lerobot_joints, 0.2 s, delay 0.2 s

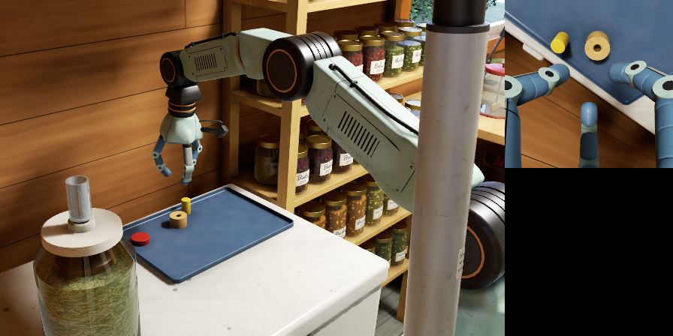R joints 3 55 49 0 66 -104, 693 -37 988, 9 -1 -100, -19 98 -3, 42, tips 0 -29 147, 26 15 147, -25 15 146. Torso joints 312. Base. Camera -279 697 1562, 64 -64 -42, -70 -72 3
{"j1.pos": 2.9, "j2.pos": 55.1, "j3.pos": 49.0, "j4.pos": -0.1, "j5.pos": 65.9, "j6.pos": -103.7, "grip.pos": 30, "thumb_x.pos": 0.0, "thumb_y.pos": -29.1, "thumb_z.pos": 146.7, "index_x.pos": 25.8, "index_y.pos": 14.5, "index_z.pos": 146.9, "middle_x.pos": -24.8, "middle_y.pos": 14.6, "middle_z.pos": 146.0, "t1.pos": 312.4, "forward.pos": 0.0, "left.pos": 0.0, "turn_left.pos": 0.0}

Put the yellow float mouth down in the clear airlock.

{"j1.pos": 5.9, "j2.pos": 69.1, "j3.pos": 30.3, "j4.pos": 0.6, "j5.pos": 69.8, "j6.pos": -107.9, "grip.pos": 30, "thumb_x.pos": 0.0, "thumb_y.pos": -28.5, "thumb_z.pos": 146.2, "index_x.pos": 25.8, "index_y.pos": 14.4, "index_z.pos": 147.0, "middle_x.pos": -25.2, "middle_y.pos": 14.7, "middle_z.pos": 146.1, "t1.pos": 312.4, "forward.pos": -0.1, "left.pos": 0.2, "turn_left.pos": 0.0}
